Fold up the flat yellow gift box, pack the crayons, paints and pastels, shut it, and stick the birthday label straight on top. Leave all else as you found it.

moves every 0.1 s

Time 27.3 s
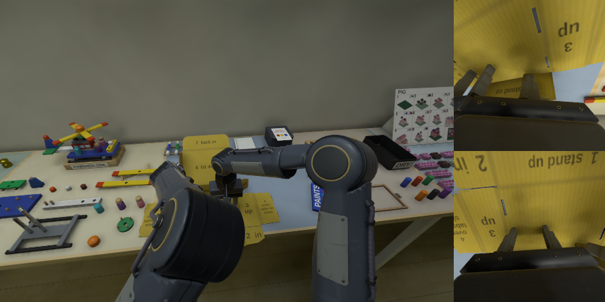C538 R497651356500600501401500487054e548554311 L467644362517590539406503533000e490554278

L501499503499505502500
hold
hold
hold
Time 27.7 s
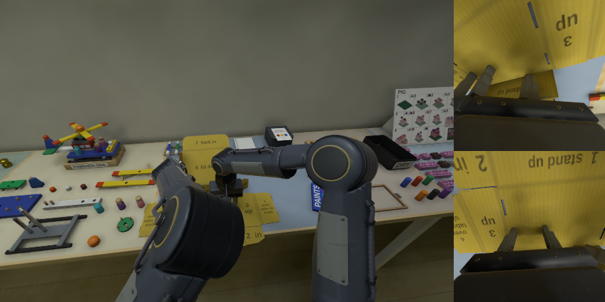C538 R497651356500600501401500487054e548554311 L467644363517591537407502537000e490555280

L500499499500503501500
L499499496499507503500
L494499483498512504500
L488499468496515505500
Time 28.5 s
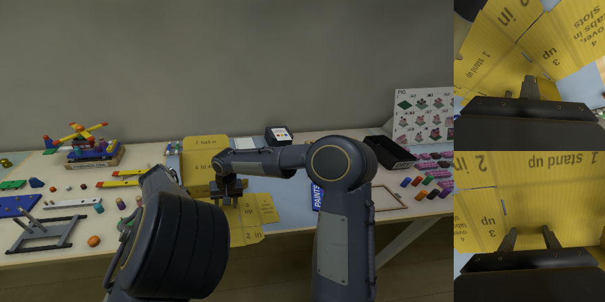C538 R497651356500600501401500487054e548554311 L463644345517596524425496566000e486548272

L503500473495517506500
L504500474495516506500
L506500474496516506500
L508500472496517505500
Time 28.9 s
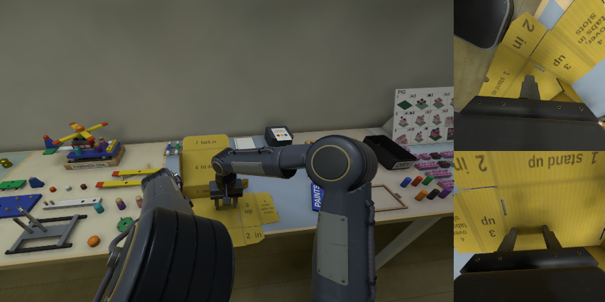C538 R497651356500600501401500487054e548554311 L465644334513598514444496583000e486546265

L510501472495517505500
L512502472495517506500
L516503471495517506500
L518504469495517506500
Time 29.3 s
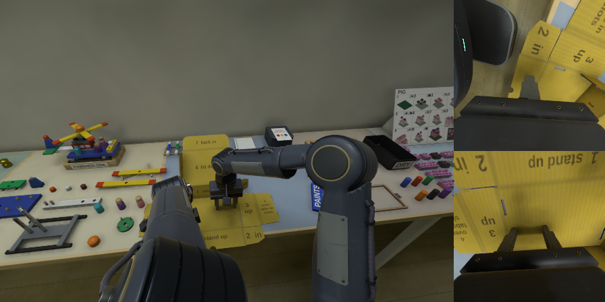C538 R497651356500600501401500487054e548554311 L471645322507600504467498594000e489546257

L519504470496516506500
L519504472496515505500
L512506482497510503500
L503508493
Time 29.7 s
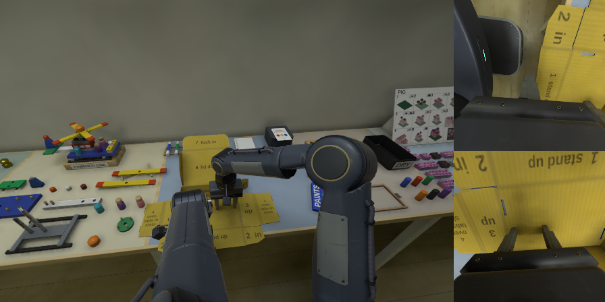C538 R497651357500600502401500487054e548554311 L478646312501600499486501599000e493547248

hold
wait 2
L500500500
hold
L500501501
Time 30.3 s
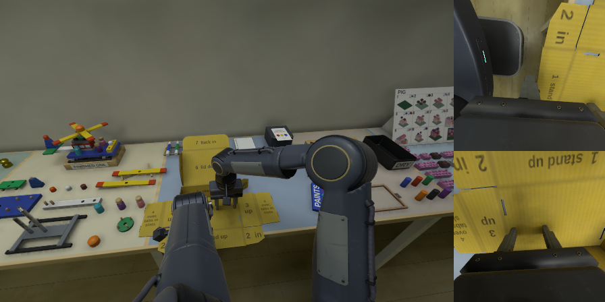C538 R497651356500600501401500487054e548554311 L478648311500600498487502599000e493547249

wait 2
L500500500
hold
L500501500
L499509501
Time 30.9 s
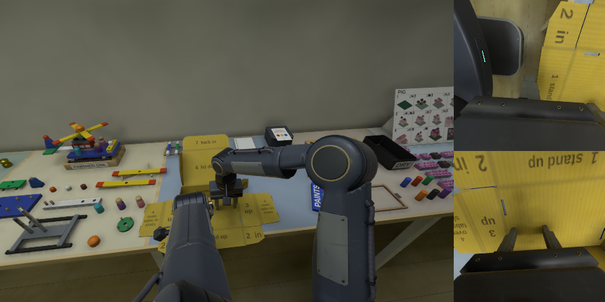C538 R497651356500600501401500487054e548554311 L478649312500600498487502599000e493547249

L499515502
L499512505
L499504507
L499500507
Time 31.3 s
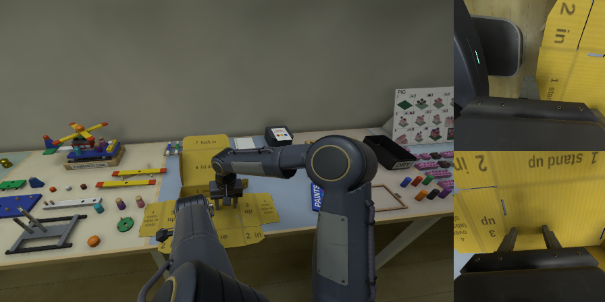C538 R497651356500600501401500487054e548554311 L478653314500600498487502599000e495549254

L499498505
L499495505
L499490505
L500487505
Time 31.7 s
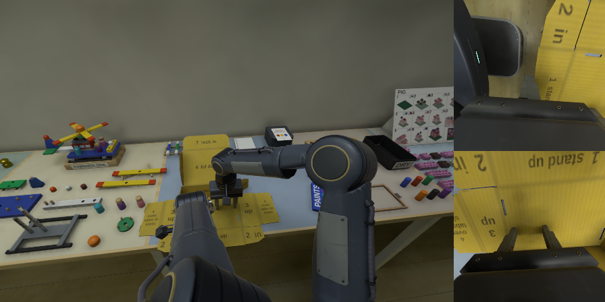C538 R497651357500600502401500488054e548554311 L478651314500600497487503599000e494548254

L500485506
L500482507
L500480509
L499481512
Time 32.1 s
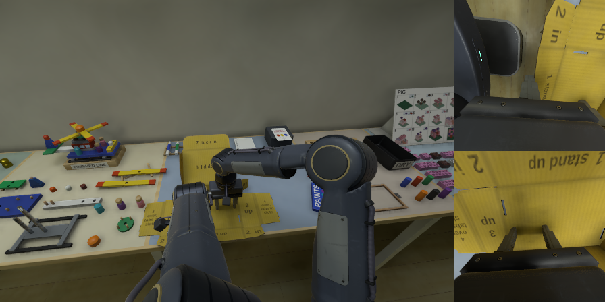C538 R497651357500600502401500488054e548554311 L477645316500600497487503599000e493547252

L499482514
R501514495 L498483517
L498486519
L498491520
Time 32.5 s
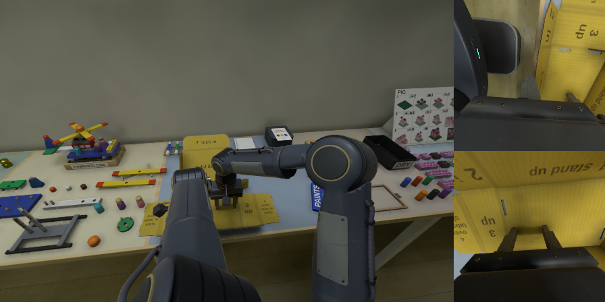C538 R497651357500600502401500488054e548554311 L477638323500600497487503599000e492547255

L497497520
L491502523
L485507525501500500500
L482510525
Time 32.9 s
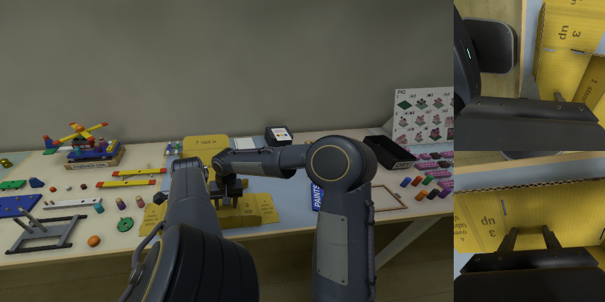C538 R497651357500600502401500488054e548554311 L474639332501600498488502599000e491549264

L481513523
L483515518
L485515513
L489515509
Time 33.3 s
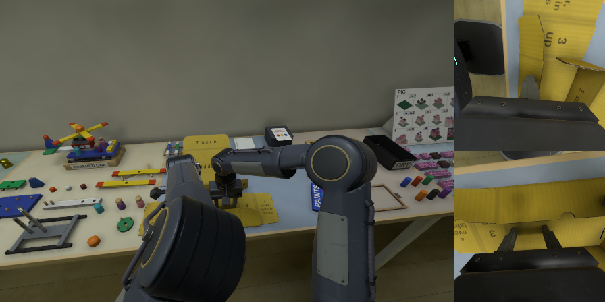C538 R496651357499600502401499489054e548554311 L468644339501600498488502599000e489551274

L489516507
L490516505
L491515503
L492514502
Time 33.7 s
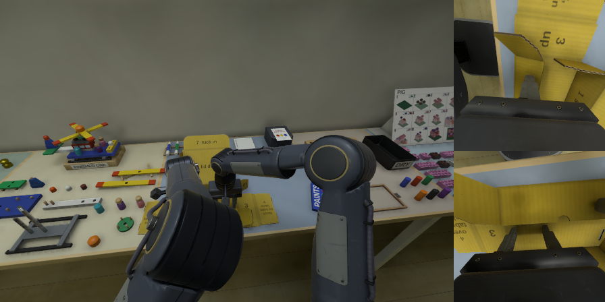C538 R496651357499600502401499489054e547554311 L467647342502600499489501599000e489553277

L492510500
hold
hold
hold
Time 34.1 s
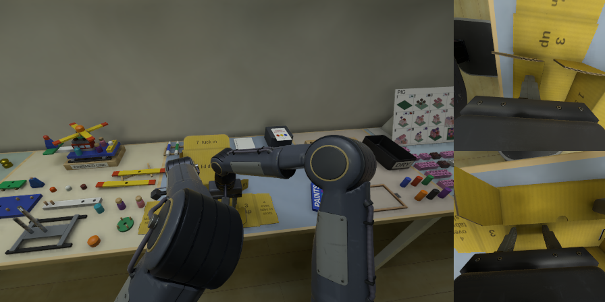C538 R496651357499600502401499489054e547554311 L467647342502600499489501599000e489553277

hold
L492506498
L492492489
L492478477
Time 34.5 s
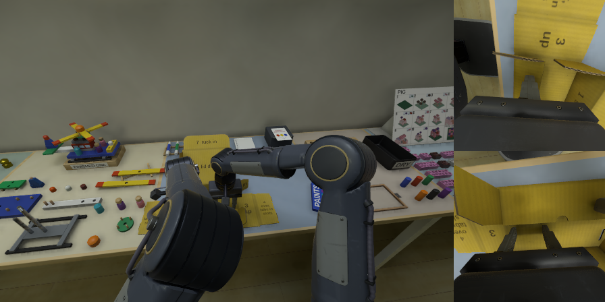C538 R496651356499600501401500489054e548554311 L467646340501600499488501599000e489552275

L494477461
L495485452500499501500
L490498460505498498500e486481460
L484508475510496495500
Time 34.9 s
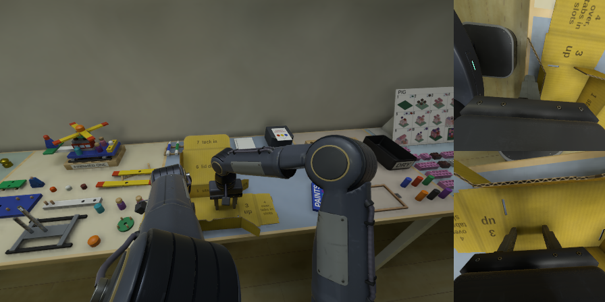C538 R497650356499600501401500489054e548554311 L464640324502600502486498599000e486544258

L481512484512495494500
L481513485512494494500
L482513485513494494500
L482512490512494494500
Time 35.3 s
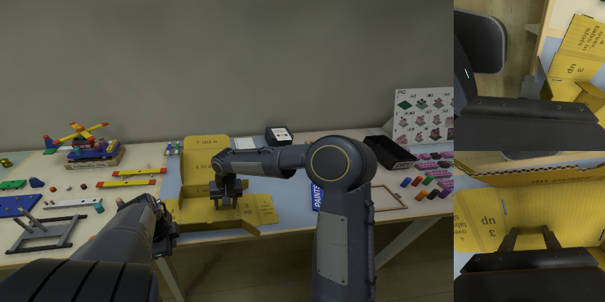C538 R497651356499600501401500488054e548554311 L457644318509598518479484596000e474537250

L481509510504491496500
L480506531497488498500
L485504540493487499500
L492501538493486498500
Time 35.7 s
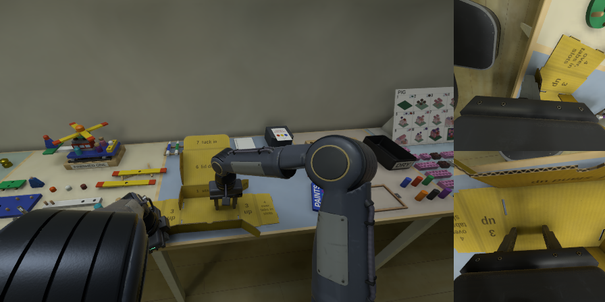C538 R497651356499600501401500488054e548554311 L448648327511597522462483591000e472539263

L504500536494486498500
L516499534494486498500e523521528
L527500528493486498500e526521519
L533500518493486498500e526519510
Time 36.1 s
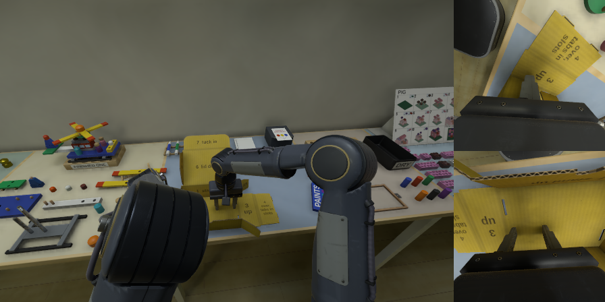C538 R497650356500600501401500488054e548553311 L454648341510598514443494582000e482548276

L537500504494486498500
L539499493494486498500
L531499487494486498500
L520499487493486498500
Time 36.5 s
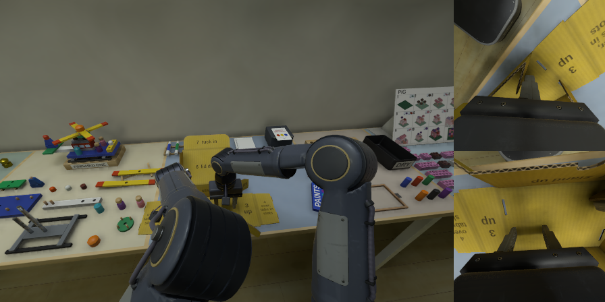C538 R497650356499600501401500488054e548553311 L467648341510599508429502571000e492553273

L511500489493486498500
L506500493493486498500
L502500496493487498500
L498500499493487497500
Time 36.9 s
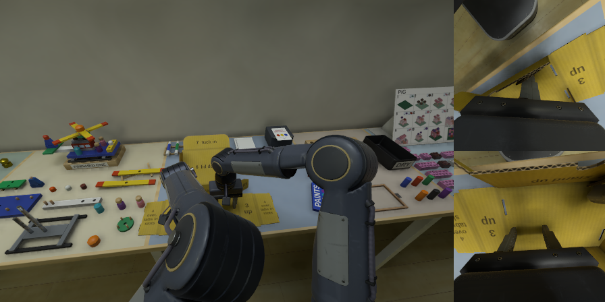C538 R497650356499600501401500488054e548553311 L471648337512599499415511552000e495555274

L485500508493486497500
L469500516493486498500
L461500510493486498500
L462500498493486498500
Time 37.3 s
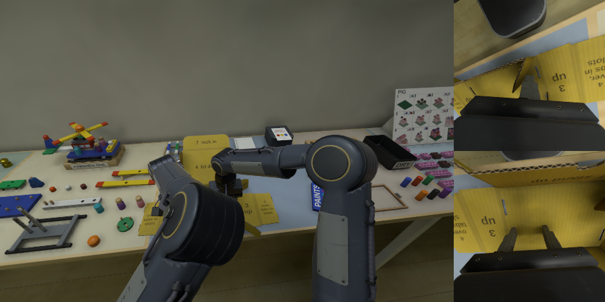C538 R497650356500600501401500487054e548553310 L461648341517598492407518531000e489558285

L469500487494486498500
L473500484495486499500
L467498495498487504500
L456497510502488509500
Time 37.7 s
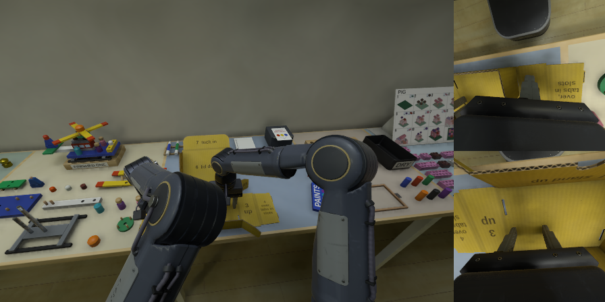C538 R497650356500600501401500487054e548554311 L448648337519598489403520510000e484558290

L450496518504489511500
L448496519505488512500
L449496519505488512500
L454497517505489511500
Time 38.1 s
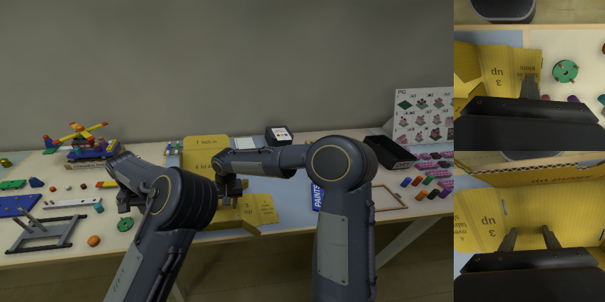C538 R497650356500600501401500487054e548553310 L428646343505600496400505496000e480562298

L471502510503493507500
L489508503
L499506500
hold
